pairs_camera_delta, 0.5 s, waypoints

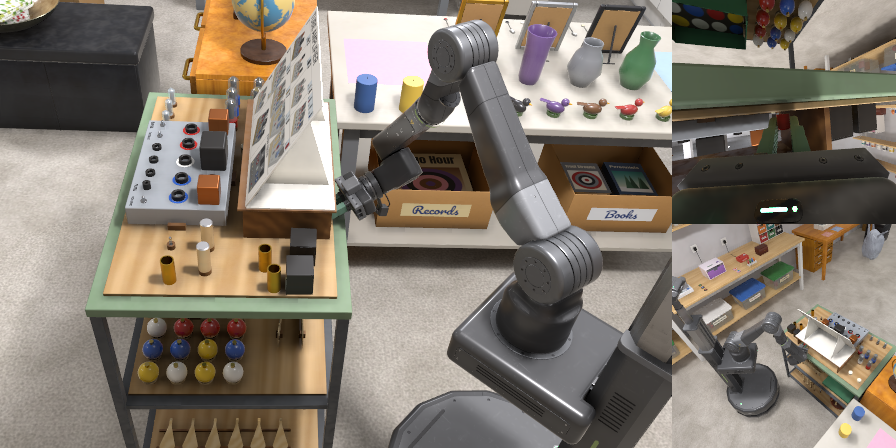R -39 -21 1544, -87 48 -8, 42 64 -65, 17. Base. Camera 1068, 7 -73 -68

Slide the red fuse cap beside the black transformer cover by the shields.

position x=+82 y=+24 z=-20 rotation rx=-0.4 ry=+3.5 rz=+3.4 grip=-10 | base forward=+0 left=+0 turn_left=+0.0
